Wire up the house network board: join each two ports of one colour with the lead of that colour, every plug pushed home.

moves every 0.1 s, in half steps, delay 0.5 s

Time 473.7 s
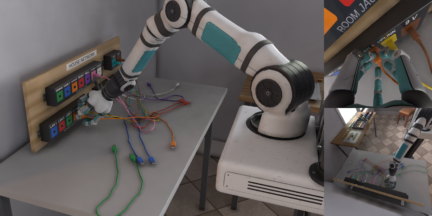C526 R422666572431569522565573478032t500477647i523492647m514520647r486520647l477492647e514549507

R506502499507502517500
Rm500501500
hold
hold
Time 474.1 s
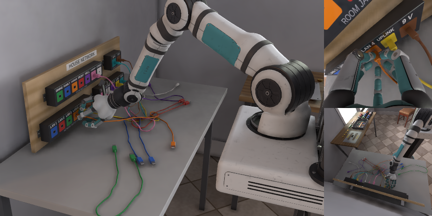C526 R423667572419551528548586483030t500477647i522492647m514518647r486519647l478493647e514552510

Rt500503500i498501500m499499501r502497500l503501500
R502496499t500506500i495502500m497497501r503496500l505501500
Rr503496500l505501500
Rt500506500i495502500m496495500r503495500l506502500
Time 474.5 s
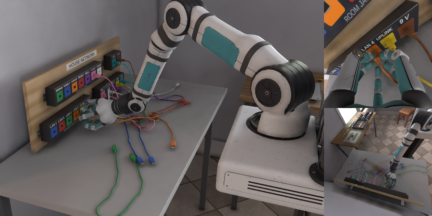C526 R424667572415544530541590485030t500477647i522492647m514518646r486519647l478493647e514554511

Rt500506500i495502500m496495500r503495500l506502500
Rt500501500i495502500m496495500r503495500l506502500
Rt500499499i499500499m496495499r504495499l506502499
Rm496494499r504495499l506502499
Rm496495499r504495499l501500499
Rm496495500
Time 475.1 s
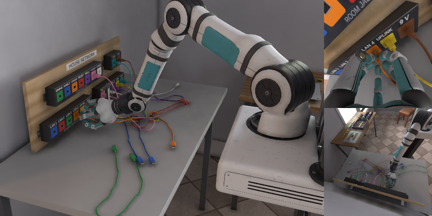C526 R424667572415544530541590485019t500483647i517494647m511515647r490514647l483495647e514554511

Rm499499499r504494501
Rr505494501
Rr506493500
Rt500504498i495502497m493493495r507491494l506503496
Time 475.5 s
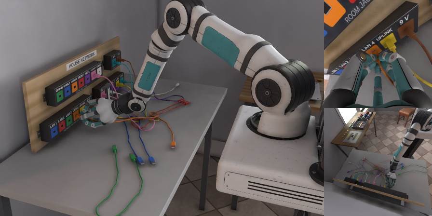C526 R424667572415544530541590485011t500483647i516495647m507509647r493509647l488496647e514554511

Rt500506497i493502496m491491494r507491491l508504495
hold
R498496501t500506497i494502497m492491494r506491492l507504496
R496496500t500507496i493502496m491491493r507490492l508504495
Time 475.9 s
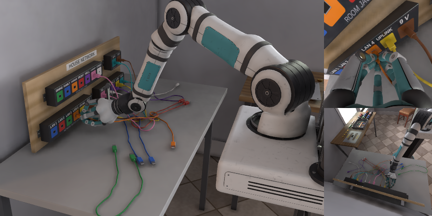C526 R424667572415544530541590485009t500483647i516495646m508508648r495507650l487495647e514554511

R492496502t500508496i492502496m491490492r508489492l509504495
R488496502t500508496i491502495m490489491r508488491l510504494
R481494504t500509496i490502495m489487491r509487490l511504494
R476494506t500509495i489503494m489486489r510485489l512504493
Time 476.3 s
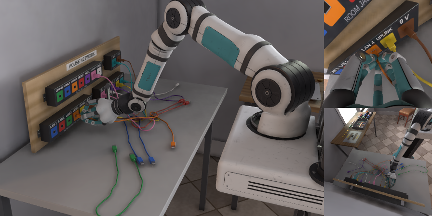C526 R424667572415544530541590485005t500483646i513496645m506506647r497505648l490496645e514554511

R473494508t500510495i488503493m488485488r511484488l514504492
R466490512t500510495i487502493m488484487r511483487l515504491
R460488515t500510494i486502492m487483486r512481485l516504490
Rt500510494i485502492m486481485r513480484l517503490
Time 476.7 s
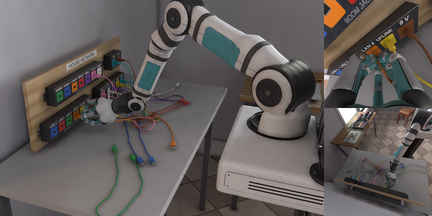C526 R423667572415544530542590485005t500485645i513497644m506507647r497506648l490497645e514555510

R463490516t500510494i484502491m485480484r514478483l518503489
Rt500510494i483502490m485479482r514477482l519503488
Rt500511493i482502489m484478481r515476480l520504487
R467492514t500510494i483502490m485479482r514478482l519503488
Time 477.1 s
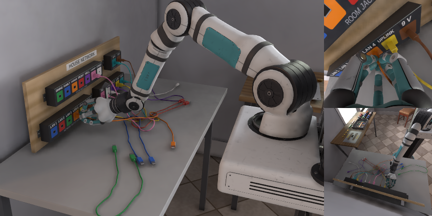C526 R422666572416545530542589485005t500487645i513499643m506508648r496508648l490499644e513555510

R476494511t500503497i491500496m492489490r507488490l509500494
R487494505t500494501i503496501m502503497r496503496l495496500
R496496500t500489502i509494503m508510499r490510498l489494502
R503496496t500489503i510493504m509511500r489511499l487492503
R509496495i510492505m509510501r489511501l488493504
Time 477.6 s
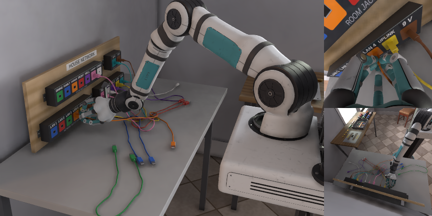C526 R422666572416546530543589484005t500488644i513500643m506508648r496508648l490499644e513555510

R515496494t500498501i504496502m505506501r495506501l495498502
R519492494i501499500r499501500l499500500
R525482491498500492500i499501499m501502500r502499500
R537460484490500474500m500501500
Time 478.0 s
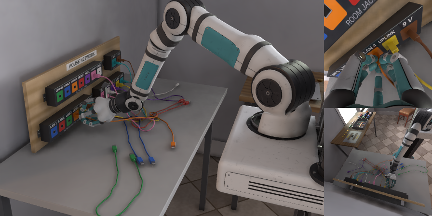C526 R421666572416544530542590485017t500481645i517497644m509513645r492512645l484496644e513554510

R545438482486500462500i499501500r501499501l501500500
R546422484489500467500m499499500
R542418486491500475500m498498500
R541408487493500483500
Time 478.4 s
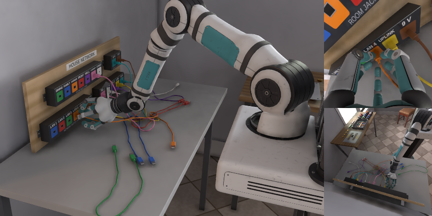C526 R424665571416545530542589485033t500477647i523492647m515520646r485520646l477492647e515551510

R539392488497500490500
R536394487m499499500
R530414488
R518444492
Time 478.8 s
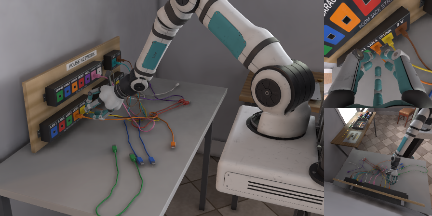C526 R434652568428564526561576479032t500477647i522493647m515521646r486519647l478493646e522531502

R507474496
hold
hold
hold
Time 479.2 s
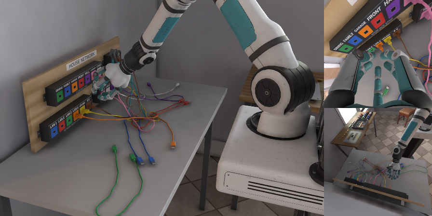C526 R442631565432569525565572477031t500477647i522493647m514519646r486519647l478493647e532516492

B500504500
B500516500
B500532500
B500542500
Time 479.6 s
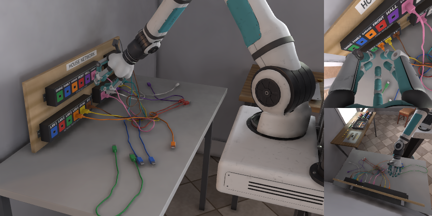C526 R443626564432569524566572477030t500477647i522493647m513519646r486519647l478493647e534514491

B500543501
B500534501
B500518500
hold
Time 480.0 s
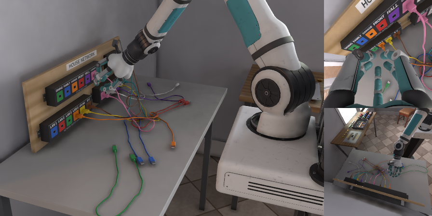C526 R442627562432569524565572477030t500477647i522493647m513519646r486519647l478493647e532514484

hold
hold
hold
hold
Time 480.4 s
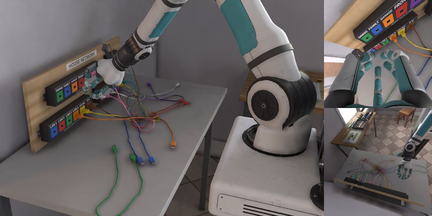C526 R435626543432569524566572477030t500477647i522493647m513519646r486519647l478493647e526514471

hold
hold
hold
R519508494500478496500
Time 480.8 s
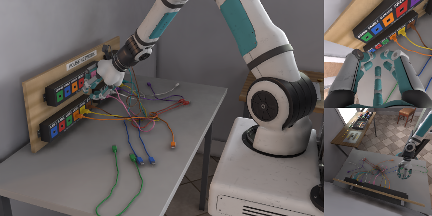C526 R436627545432569524565572477030t500477647i522493647m513519646r486519647l478493647e527514471

R538520486499456489500
R552532483497442483500
R557536480498432480500
R562538479501428481500
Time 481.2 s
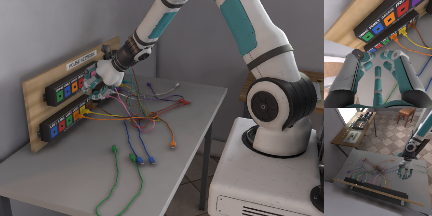C526 R436626545432569524566572477030t500477647i522493647m513519646r486519647l478493647e527514471

R561536478504428482500
R560536476505428481500
R557536475508428482500
R557538475512428484500
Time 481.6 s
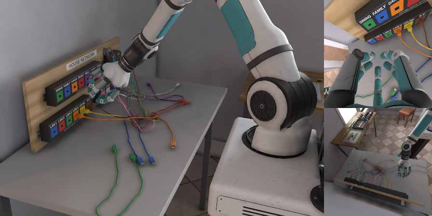C526 R444632541435576501576565501030t500477647i522493647m513519646r486519647l478493647e529518478

R556538473513428486500
R558536472514428488500
R558536472517428489500
R557536471518430492500
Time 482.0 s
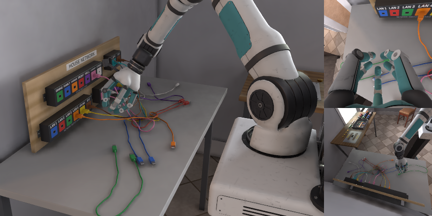C526 R458641535454584472572554544030t500477647i522493647m513519646r486519647l478493647e528525485

R557536471519430494500
R557538471520428498500
R555540472518430499500
R546542476516444500500
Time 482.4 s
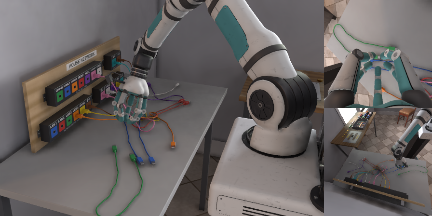C526 R471650530481591463541541581030t500477647i522493647m513519646r486519647l478493647e525527486

R534540483512462500500
R517534490505480502500
R507526496
R502514499
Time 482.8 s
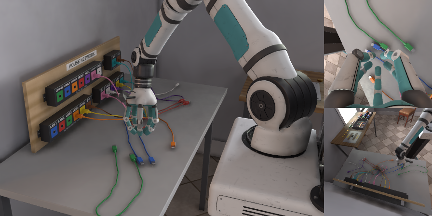C526 R484658524501596472493528596030t500477647i522493647m513519646r486519647l478493647e524525483

R500504500
hold
hold
R502498499
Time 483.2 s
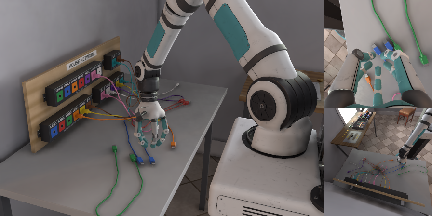C526 R490667522506598480469521593030t500477647i522493647m513519646r486519647l478493647e523526483

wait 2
R501514490
R503528480502498499500
R503534477
R505530484503500501500
R505524488504500503500
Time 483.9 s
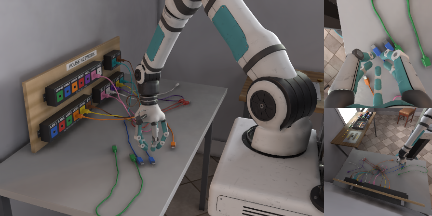C526 R490668522506598480470521593030t500477647i522493647m513519646r486519647l478493647e523526483

R503518494505500502500
R501510497
R502506499
hold
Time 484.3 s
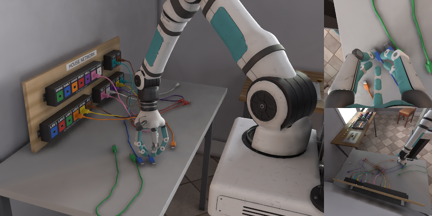C526 R490674518507598481469520593030t500477647i522493647m513519646r486519647l478493647e520529484

Rt500501500
hold
Rr500501500
Ri499500500r501500500
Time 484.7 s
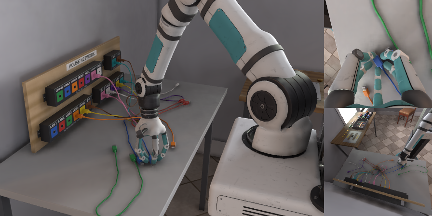C526 R491678517506598483469518593030t500476647i522493647m513519646r486518647l478493647e520530485

R501502502i496501500m498497500r503497500l504502500
R500502504i495502500m497496500r503496500
Ri495502500r503496500l505502500
Ri495502500m500499500r500500499l505502500
R501504502t500502499i495502500m500501500r500501499l505501500
Ri495502500l505502500
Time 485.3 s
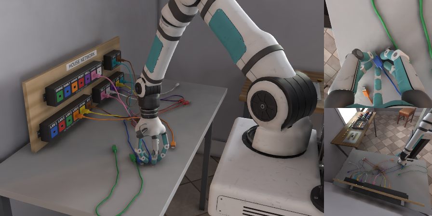C526 R491678517506598483469518593030t500477647i521493647m513519646r487518647l478493647e520530485

Ri496501500l505502500
Rt500504499i495501498m497497499r502497499l504501498
R501498502497500499500t500514493i482505488m489485490r511486491l517505489
R501488502492500498500t500523487i470509476m482475480r518476481l528509477
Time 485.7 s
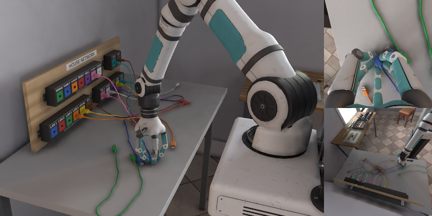C526 R490678518506598483469518593028t500475647i516495647m512516647r487516647l483495647e520530485

R500476504486500496500t500526484i466511470m479471474r521473475l534510471
R499468507481500495500i467511471m480474475l533511472
R499468507484500495500m481475476r519476477
R498474505488500495500m481475477
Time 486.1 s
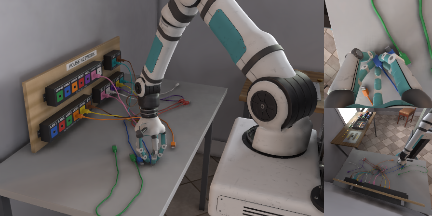C526 R490678518506598483469518593027t500475647i514496648m512516647r488516646l486496648e520531485

R499484503492500498500r518476478
R501494502
hold
hold
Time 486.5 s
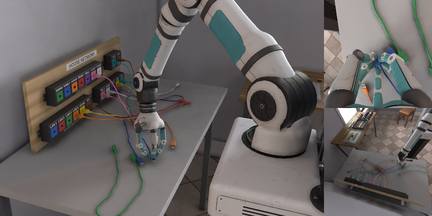C526 R490673519510595472470530591018t500481644i512496647m510513645r490513644l487495646e520532487

hold
hold
R497464499500504500500t500524483i464512466m479473473r520473474l536512467
R488432500500514500500t500526481i462513462m478471469r521471471l538513463
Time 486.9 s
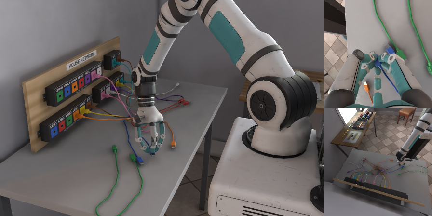C526 R490670520511594467470535589018t500481644i512496647m510512645r490512644l487495646e520533488

R466438505497538499500t500527480i461513461m478470468r522471470l538513462
R446468510493562499500l539512462
R436488513491572500500i461512462m478470469
R436496513492574502500
R435498511492576502500
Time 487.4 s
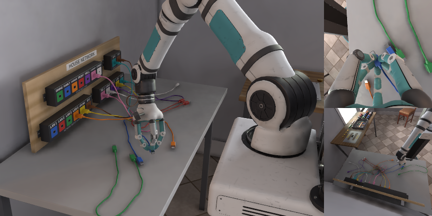C526 R488663520509594467474534590018t500481644i512496646m510512645r490512644l487495646e522528485

R435498511493576504500
R436500508494574506500
R436502508495574507500
R436506508495574507500
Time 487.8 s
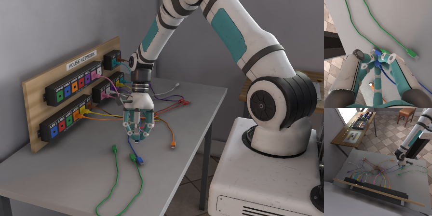C526 R475659522491592461521540589017t500481644i512496646m510512644r490512644l487495646e522530486

R436508508497574506500r521471471
R435508506498574508500
R433508507499576510500
R435508506500576509500
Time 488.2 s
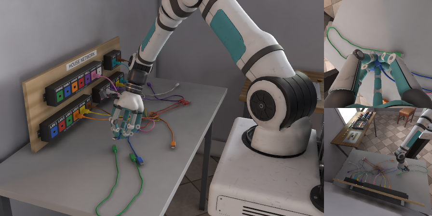C526 R460659525468589468564545563017t500481644i512496646m510512644r490512644l487495646e521531486

R430510507502574508500
R416512514501568506500
R404516521501558506500
R412514524502534503500
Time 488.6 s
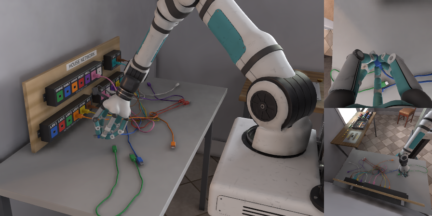C526 R444661528451586488584550518017t500481644i512496646m510512644r490512644l487495646e517530483

R431512520503512501500t500528479m478471470r520471471
R454506516
R472502511
R487498505
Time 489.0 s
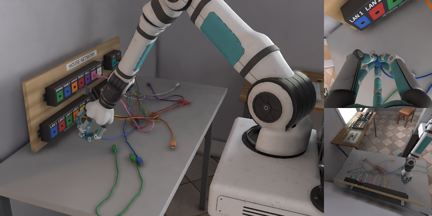C526 R426664532447584514580554476017t500481644i512496646m510512644r490512644l487495646e508534478

R496498500501500502500
hold
hold
hold
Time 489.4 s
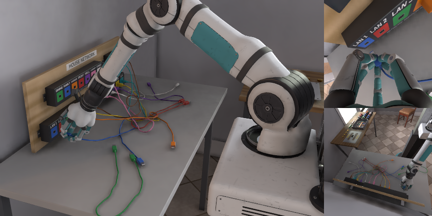C526 R415666536448584518579555472017t500481644i512496646m510512644r490512644l487495646e502541478

R490498503
R478500505502498499500
R480500504
R488498502t500528478i461511461m479471471r520471472l539511462
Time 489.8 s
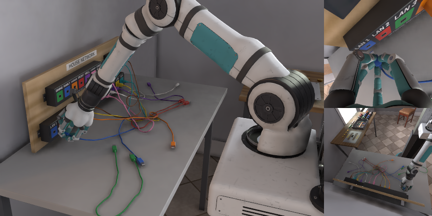C526 R414666536448583518578555472017t500481644i512496646m510512644r490512644l487495646e502542478

R494496501
R494498501
R494498501
R492498502499500498500
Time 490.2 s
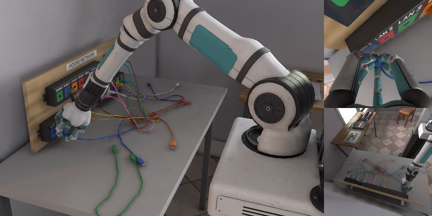C526 R410667537448584518579555473017t500481644i512496646m510512644r490512644l487495646e501544478

R490496503497500495500
R489496504497500495500
R490498503498500497500
R490498503501500497500
